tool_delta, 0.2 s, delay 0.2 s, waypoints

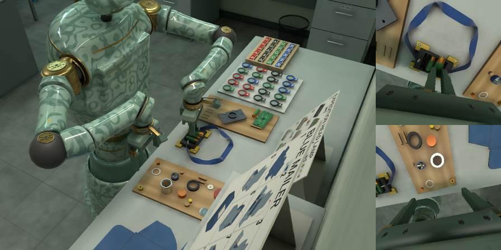R -152 920 850, -1 100 0, -48 0 -87, 110. L 4 984 1032, 0 100 0, -30 0 -95, 13. Base. Camera 1049, -1 68 73, 100 2 0

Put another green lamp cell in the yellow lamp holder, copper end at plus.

R500500500500501501500 L478509512500500523493 B500500499
